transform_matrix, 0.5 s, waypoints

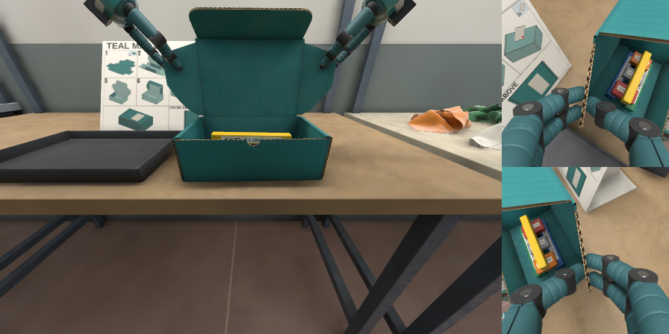R 602 -160 993, 22 59 -78, 90 -42 -6, 0, tips 0 -7 145, 12 7 146, -12 8 147. L 593 157 989, 26 -58 -77, -88 -47 7, 0, tips 0 7 145, 12 -7 146, -12 -9 146. Base. Head 0 28. Camera 191 0 963, 88 0 -47, 0 -100 0
right matrix: 0.365 0.905 0.218 0.602 0.692 -0.421 0.586 -0.160 0.622 -0.063 -0.780 0.993; gripper: 0.000; thumb: 0.000 -0.007 0.145; index: 0.012 0.007 0.146; middle: -0.012 0.008 0.147
left matrix: 0.405 -0.878 0.255 0.593 -0.660 -0.474 -0.582 0.157 0.632 0.067 -0.772 0.989; gripper: 0.000; thumb: 0.000 0.007 0.145; index: 0.012 -0.007 0.146; middle: -0.012 -0.009 0.146
base: 0.000 0.000 0.000
head: 0.000 0.490

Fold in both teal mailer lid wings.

right matrix: 0.666 0.571 0.480 0.582 0.438 -0.820 0.368 -0.142 0.604 -0.035 -0.796 0.996; thumb: 0.000 0.008 0.137; index: 0.012 -0.004 0.141; middle: -0.012 -0.006 0.141
left matrix: 0.675 -0.536 0.507 0.574 -0.405 -0.844 -0.353 0.135 0.617 0.033 -0.786 0.995; thumb: 0.000 -0.006 0.138; index: 0.012 0.004 0.141; middle: -0.012 0.004 0.141
